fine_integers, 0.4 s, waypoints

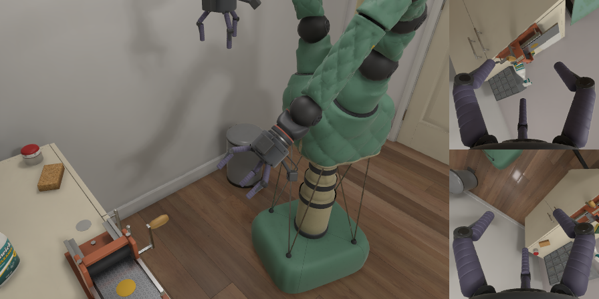R 493 42 442, 0 0 -100, 0 100 0, 102. L 591 394 218, 79 12 -61, -11 99 5, 102. Camera 830 969 782, -28 -75 -59, -94 35 -1
49316,4184,44233,-2,-31402,31,10192,59114,39360,21813,-936,22219,1135,10198

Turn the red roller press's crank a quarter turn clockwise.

49296,4153,44244,-7,-31405,14,10200,69527,34046,13231,-2208,17169,2261,10199
